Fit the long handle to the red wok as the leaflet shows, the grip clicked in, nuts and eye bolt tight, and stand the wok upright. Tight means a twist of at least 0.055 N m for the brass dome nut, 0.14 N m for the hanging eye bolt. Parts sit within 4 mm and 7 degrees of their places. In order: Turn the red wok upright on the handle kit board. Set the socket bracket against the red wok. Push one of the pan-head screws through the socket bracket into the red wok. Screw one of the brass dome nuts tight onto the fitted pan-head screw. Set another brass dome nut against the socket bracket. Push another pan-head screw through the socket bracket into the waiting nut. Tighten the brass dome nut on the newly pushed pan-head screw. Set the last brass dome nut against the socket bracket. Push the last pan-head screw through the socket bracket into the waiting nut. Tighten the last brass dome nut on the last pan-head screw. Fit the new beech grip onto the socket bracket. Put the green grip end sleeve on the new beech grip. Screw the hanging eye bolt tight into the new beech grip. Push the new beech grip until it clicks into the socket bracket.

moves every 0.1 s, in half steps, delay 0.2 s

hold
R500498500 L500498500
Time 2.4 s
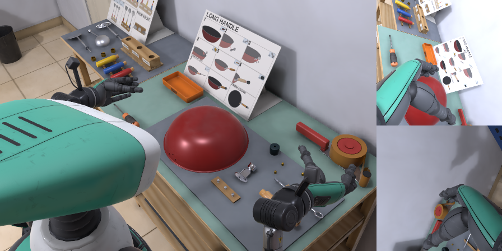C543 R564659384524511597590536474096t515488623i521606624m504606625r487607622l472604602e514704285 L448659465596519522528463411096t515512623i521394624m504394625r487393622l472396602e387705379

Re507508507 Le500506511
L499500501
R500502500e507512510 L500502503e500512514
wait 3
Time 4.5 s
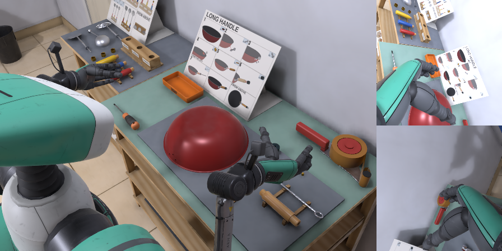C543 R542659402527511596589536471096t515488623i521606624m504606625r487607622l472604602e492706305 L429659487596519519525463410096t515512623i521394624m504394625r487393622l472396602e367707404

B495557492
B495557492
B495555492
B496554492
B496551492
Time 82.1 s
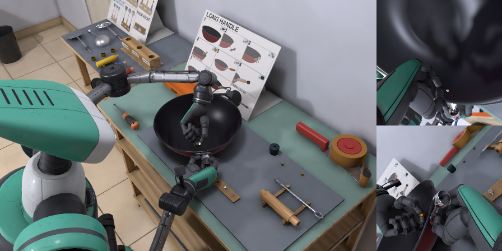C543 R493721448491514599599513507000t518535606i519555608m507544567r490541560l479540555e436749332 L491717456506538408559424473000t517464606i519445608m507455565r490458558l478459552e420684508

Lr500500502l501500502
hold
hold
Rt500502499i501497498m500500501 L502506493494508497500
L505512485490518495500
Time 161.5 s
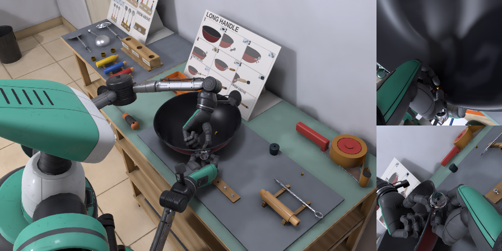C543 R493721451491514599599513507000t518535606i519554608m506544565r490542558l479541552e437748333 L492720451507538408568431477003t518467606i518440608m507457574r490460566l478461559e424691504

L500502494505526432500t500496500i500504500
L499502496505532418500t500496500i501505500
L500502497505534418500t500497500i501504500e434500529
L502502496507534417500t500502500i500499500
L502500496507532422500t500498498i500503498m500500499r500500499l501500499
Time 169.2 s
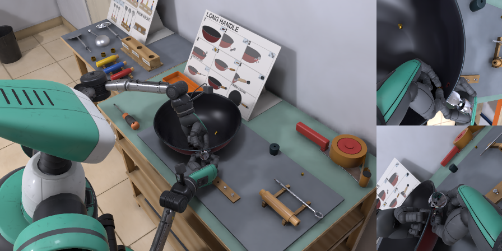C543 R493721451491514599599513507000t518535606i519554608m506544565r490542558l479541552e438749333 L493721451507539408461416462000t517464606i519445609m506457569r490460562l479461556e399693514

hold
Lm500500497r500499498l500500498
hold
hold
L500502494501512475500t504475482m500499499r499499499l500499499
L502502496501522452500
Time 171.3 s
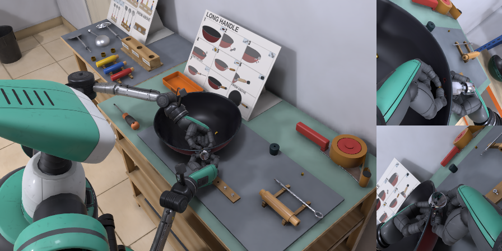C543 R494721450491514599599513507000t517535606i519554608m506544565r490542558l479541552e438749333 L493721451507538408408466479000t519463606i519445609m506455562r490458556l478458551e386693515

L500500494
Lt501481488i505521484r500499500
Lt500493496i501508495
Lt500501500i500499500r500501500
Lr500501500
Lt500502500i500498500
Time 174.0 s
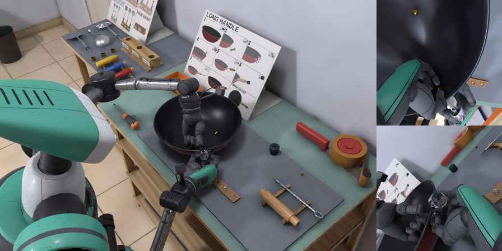C543 R493721451491514599599513507000t517535606i519554608m506544565r490542558l479541552e438749333 L492721451507538408501408462003t518466606i518441608m506456574r490460566l479461559e409692512

Li500500501
Lt501493496i501506496m500500499r500500499l500500499
Lt502482489i503515489m500500497r500500497l500500497
Lt504474483i505522482
Lt503476483m500500497r500500497
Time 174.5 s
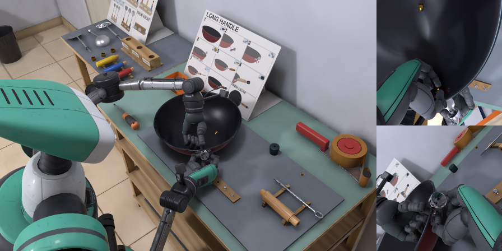C543 R494721451491514599599513507000t517535606i519554608m506544565r490542558l479541552e438749333 L493721451507538408513408463000t518466606i519445607m506456574r490460566l479461559e412692511

Lt504475482i506524480m500500497r500500497l501499498
Lm500500497l501499498
Lm500500497r500500497l501499498
Lm500500497l500500498
Lm500500497r499500497l500500498
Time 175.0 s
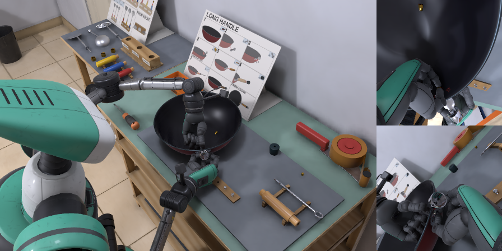C543 R494721451491514599599513507000t517535606i519554608m506544565r490542558l479541552e438749333 L493721451507538408512408463000t518463606i519445608m506456569r491460561l479460555e412692511

hold
Lm500500497r500499498l500499498
L499500496499500499500
L499500496501514466500
L500502497505530427500m500499499r499499499l500499499
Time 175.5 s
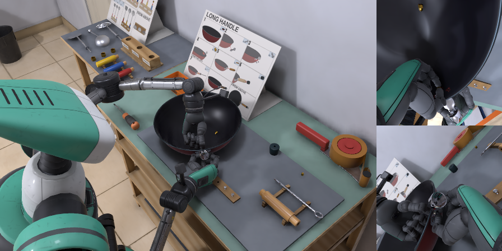C543 R494721451491514599599513507000t517535606i519554608m506544565r490542558l479541552e438749333 L493721451507538408512408463000t518463606i519445608m507456564r490459557l479459552e412692511

L500500497506528434500
L500500497504512469500
L502500496499502493500t502475482r500498499
hold
L499500496499502496500
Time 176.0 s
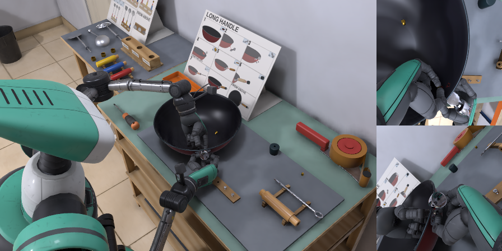C543 R494721451491514599599513507000t517535606i519554608m506544565r490542558l479541552e438749333 L493721451507538408470413461000t519463606i519445608m507455563r490458556l478458551e401693513

L502500496501516463500
L502500496504532425500e437496509
L500500497505526432500
L499500496
hold
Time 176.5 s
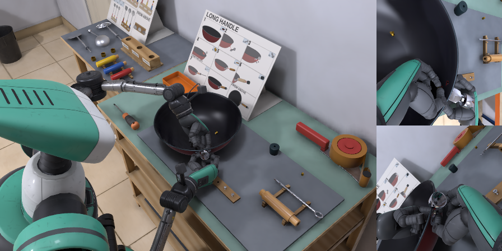C543 R494721451491514599599513507000t517535606i519554608m506544565r490542558l479541552e438748333 L493721451507538408438429466000t519463606i519445608m507455563r490457556l478458551e395693515

L502500496499502499500
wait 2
Lt501478485i506522482
Lt500490495i502511494
Lt500501500i500499500
hold
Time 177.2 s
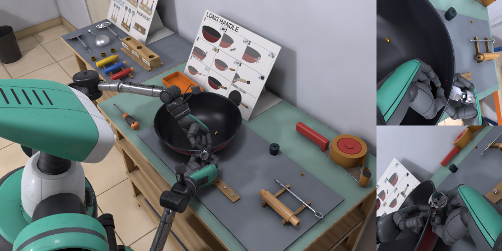C543 R494721451491514599599513507000t517535606i519554608m506544565r490542558l479541552e438748333 L493721451507538408432434467000t519463606i519445608m507455563r490457556l478458551e392692515

Lt500502500i498498500
Lt500503500i499497500
Lt500505500i499494500m500500501
Lt499502500i499493500m500501505r500501502l500500503
Lm500502507r500502506l500501504
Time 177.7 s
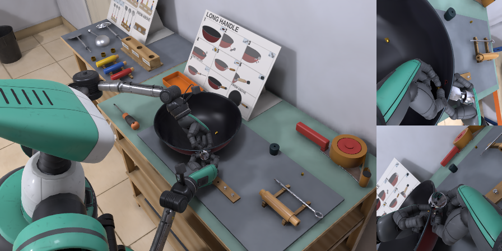C543 R494721451491514599599513507000t517535606i519554608m506544565r490542558l479541552e438748333 L493721451507538408432434468001t519465606i519444608m507455563r490457556l478458551e392692515

Lt499499500i499495501m500502508r500502504l501502506
L500502497498498504500i499496502m500500506r500502506l500502503
L500502497495486538500t499500500i499496502m500500502r500501505l500501502
L497502497492468582500m500499502l500500502
L499502496490458606500
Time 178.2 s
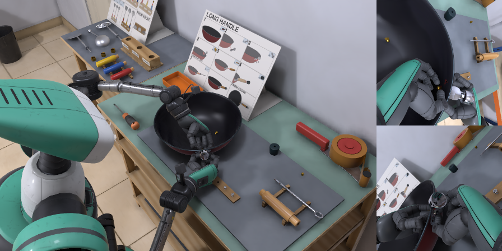C543 R494721451491514599599513507000t517535606i519554608m506544565r490542558l479541552e438748333 L493721451507538408433434467004t518467606i518439607m507457572r490459561l478460556e392692515

L499502496490456611500i499498502r500500501e603496475
L497500494491456613500i499499502r500500501
L497498494491458610500m500500501l501501501
L499498496495472576500
L499500496498490532500i499499502
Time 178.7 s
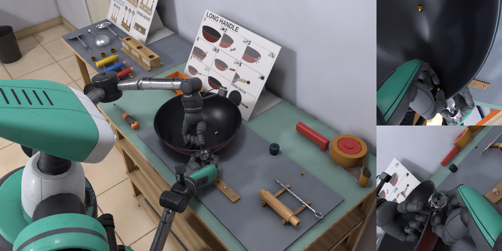C543 R493721451491514599599513507000t517535606i519554608m506544565r490542558l479541552e438748333 L493721451508537408520409465006t518468606i518438608m507456573r490460566l478460558e413692510

hold
hold
L497500494500502497500t500499500i500501501
L499500493499504493500t500496500i501505500
hold
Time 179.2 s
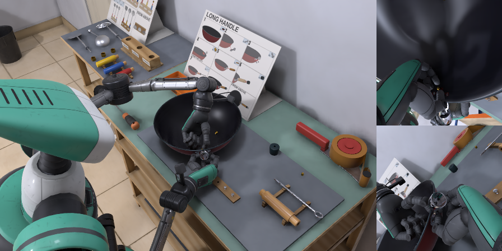C543 R493721451491514599599513507000t517535606i519554608m506544565r490542558l479541552e438748333 L492720451507538408553420471005t518467606i518439608m507457574r490460566l479461559e421692506

Lt500496500i501505500
L500500497500500500500t500502499i500505500
L500500497t500503499
Lt501497497i501504497
L499498496499502493500t502485492i503512491m500500497r500500497l500500498
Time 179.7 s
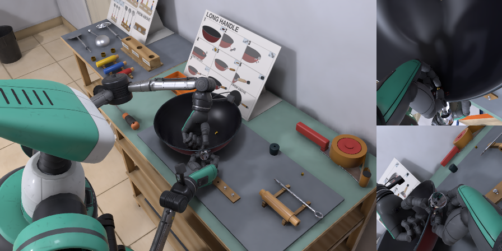C543 R493721451491514599599513507000t517535606i519554608m506544565r490542558l479541552e438748333 L492720451506538408549418470000t518466606i519445608m507457574r490460566l479461559e420692507

L502498496501518455500t503476485i505519484
L503500497505534415500t503475483i505522482m500500497r500500497l501500497e433500531
L500500497507542394500t503474483i506523481m500500497r500500497
L500500497507542397500m500500497r500500497l501499498
L500498497506526434500t502475482m500500497r500500497l500500498
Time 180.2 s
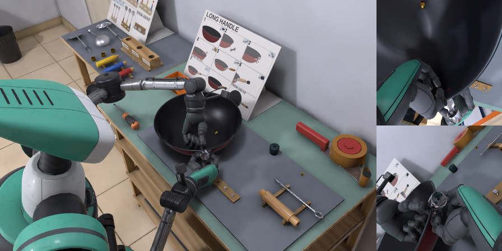C543 R494721451491514599599513507000t517536606i519554608m506544565r490542558l479541552e438748333 L493721451507538408507407463000t519464606i519445607m507456571r490460563l479461556e413692510

Lm500500497r500500497l500500498
L500498494499502496500
Li506525479m500500497r500499497l500499498
hold
Lt501480486i505520485
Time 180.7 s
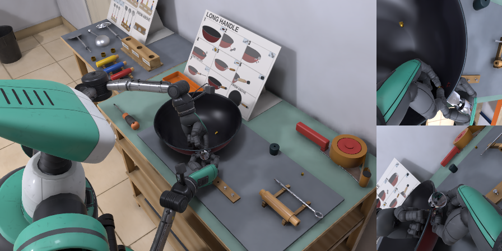C543 R494721451491514599599513507000t517535606i519554608m506544565r490542558l479541552e438749333 L493721451507538408465414462000t519463606i519445608m507456567r490460559l479460554e400693514

Lt500493496i501508496m500500501r500501501l500501501
Lt500501500i500499500
Lt500502500
L500498494500500500500t500503500i500498500m500500501
Lt500503500i500497500
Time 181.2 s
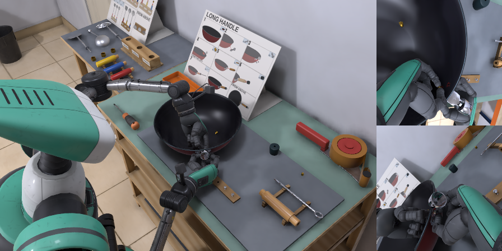C543 R494721451491514599599513507000t517535606i519554608m506544565r490542558l479541552e438749333 L493721451507538408465414462000t519464606i519444608m507456566r490460559l478461553e400693514

Lt500503500i499496500
L500500497i499496500
L500502497498498504500i499496501
L499502499496490528500
L499502499494480549500i499496502
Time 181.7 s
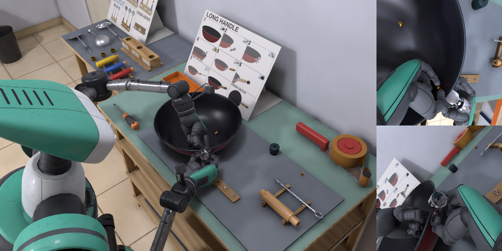C543 R494721450491514599599513507000t517536606i519554608m506544565r490542558l479541552e438748333 L493720450507538408465414462004t519468606i518441607m507456567r490460559l478461553e400693514

L500500497497484538500
L500500497499494517500
Li499497502
hold
L499502499499500501500t498497500i500501501m499500508r500499507l500500506
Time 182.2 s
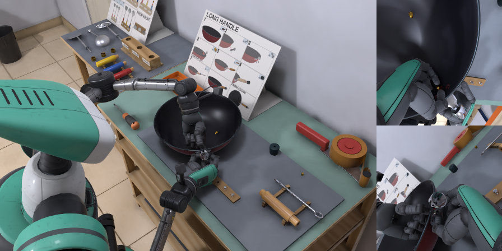C543 R493721451491514599599513507000t517535606i519554608m506544565r490542558l479541552e438749333 L493720451507538408490408461005t519468606i518439607m507456567r490460559l478461553e407693512

L499504499t498495500i500504501
hold
L500502497i501504500
Lt500503500i500505500
hold
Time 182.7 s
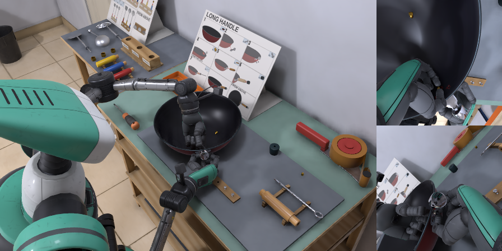C543 R493721451491514599599513507000t517535606i519554608m506544565r490542558l479541552e438749333 L493721451507538408490408461000t517464606i518443608m506457574r490459565l478461559e406693512

Lt501492495i501507496m500500499r500500499l501500499
Lt503480488i504515488m500500497r500500497l501500497
L499500496500502494500t504474482i506521481
L500500497501518458500t504476483m500500497r499500497
L503500497504536417500t504474483i506524481m500500497r499500497l500500498e425498516
L502500496506544395500t503474482m500500497l501499498
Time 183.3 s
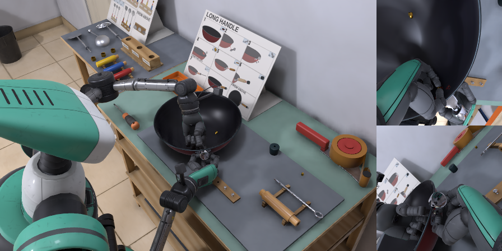C543 R494721451491514599599513507000t517535606i519554608m506544565r490542558l479541552e438749333 L493721451507538408488409461000t518464606i519445607m506456572r491459563l479461557e406693512

L502498496507542397500i506524480m500500497r500500497l501499498
L502498496506524434500i506524479m500500497r500499497l500499498
L502498496501508475500
Lm500500497r500499497l500500498
hold
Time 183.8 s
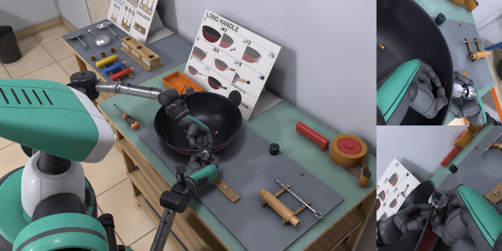C543 R494721450491514599599513507000t518536606i519555607m506544565r490542558l479541552e438748333 L493721451507539408419448472000t521463607i519445608m506456567r490459559l479460554e388693515

Lt499481486i505520485l500499499
Lt499493496i501508496m500500501r500500501l500500501
Lt500501500i500499500m500500502
hold
Lt501502500i500498500
Lt500503500i499497500
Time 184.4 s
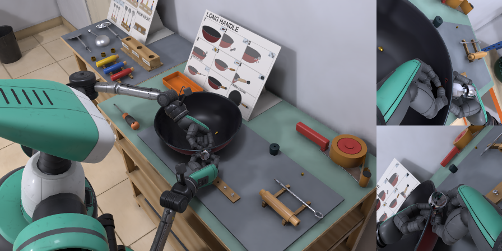C543 R494721450491514599599513507000t517536606i519554608m506544565r490542558l479541552e438748333 L493721451507538408418450473000t521463607i519444608m506456566r490459558l478459553e388693515

Lt499505500i499494500m500500501r500501501l500500501
Lt498503500i499494500m500501503r500501504l501501503
Lt497501500i499494501m500502504r500501504l501502503
Li499495501m500501504l501502503
L500502497500498508500r500500502l500501502
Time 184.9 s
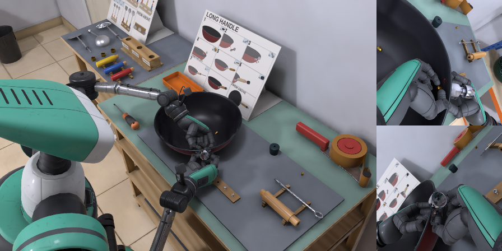C543 R494721451491514599599513507000t517536606i519554608m506544565r490542558l479541552e438748333 L493721451507538408418450473004t520468607i518440607m506457568r490460560l479460555e388693515

L500502497494482547500t499500500m500500502r500500502l500500502
L499502499490466586500m500500502r500500502
L497504497491458607500m500499502r500500502l500500502
L499502496491456613500i500499501r500500502e601496482
L499502496491456613500m500499501
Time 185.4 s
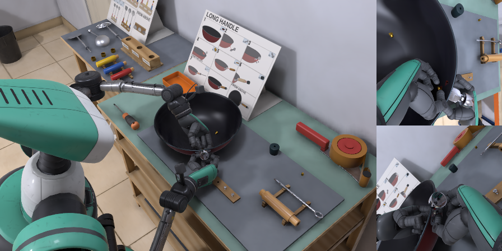C543 R493721451491514599599513507000t517535606i519554608m506544565r490542558l479541552e438748333 L493721451507537408449422464005t518468607i518437607m506458572r490460564l479461558e394693515

L497500494493460606500i500500502m500499501r500500501
L497498494495474568500
L499498496498490527500
L496500496498500507500
Li499499502
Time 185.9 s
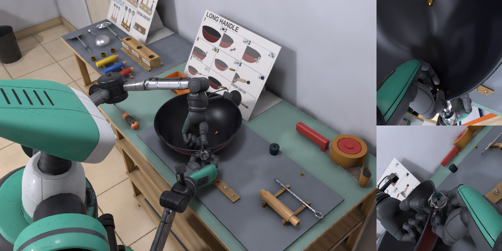C543 R494721451491514599599513507000t517535606i519554608m506544565r490542558l479541552e438748333 L493721451508538408532412466005t518468607i518438608m506457574r490460566l478462559e415692509

hold
L499500496500502494500t500498500i500502501
L500500494503516459500t500495500i501505500
L502500496504530428500
L499498496503524442500i501505500
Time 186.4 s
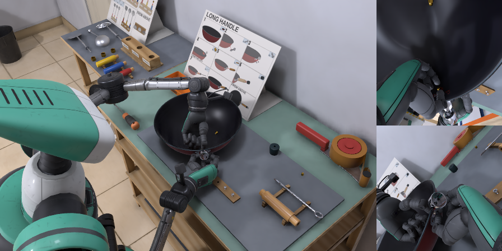C543 R493721451491514599599513507000t517535606i519554608m506544565r490542558l479541552e438748333 L493721451507538408527410465003t518467607i518440608m506456574r490460566l478462559e416692509

Lt500503500i500504501
L500500497t500498497i500504498l501499500
Lt501486491i502513491m500500497r500499498l501499498
Lt503476484i505520484r500500497
L499498496499504493500t503476483i505522482m500500497l501500497
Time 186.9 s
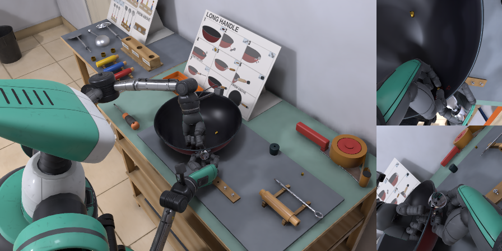C543 R494721451491514599599513507000t518535606i519554608m506544565r490542558l479541552e438748333 L493721451507538408492408462000t518464606i519445608m506456573r490460565l479461559e407693512

L502500496503518456500t503474482i505524480m500500497r500500497
L502500496505534415500m500500497r500500497l500500498e426498518
L502500496507544394500m500500497r500500497l500500498
L502498496507542397500m500500497r500500497l500500498
L502498496505526435500
